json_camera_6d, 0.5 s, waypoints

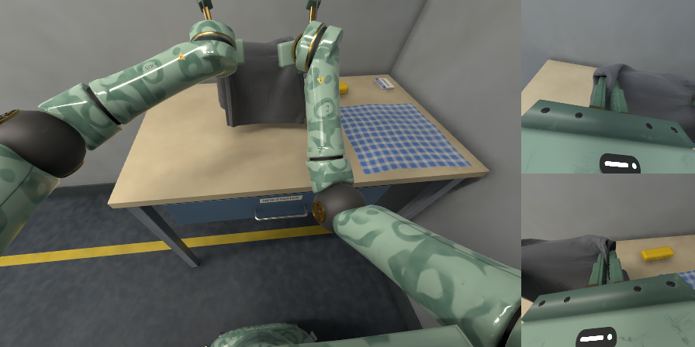R 87 -331 537, -9 -52 85, 98 -20 -2, 7. L -100 -321 523, -9 -52 85, 100 -3 9, 10. Base. Head -6 52. Camera 1265, 0 -62 -79
{"right": {"position": [0.087, -0.331, 0.537], "rotation": [-0.179, -0.833, -0.524, 0.980, -0.200, -0.017], "gripper": 0.007}, "left": {"position": [-0.100, -0.321, 0.523], "rotation": [0.016, -0.853, -0.521, 0.996, -0.035, 0.087], "gripper": 0.010}, "base": [0.000, 0.000, 0.000], "head": [-0.100, 0.902]}

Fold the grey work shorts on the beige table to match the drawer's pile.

{"right": {"position": [0.090, -0.283, 0.554], "rotation": [-0.184, -0.828, -0.529, 0.980, -0.198, -0.030], "gripper": 0.005}, "left": {"position": [-0.099, -0.273, 0.539], "rotation": [0.016, -0.849, -0.528, 0.996, -0.035, 0.087], "gripper": 0.006}, "base": [0.000, 0.000, 0.000], "head": [-0.100, 0.902]}
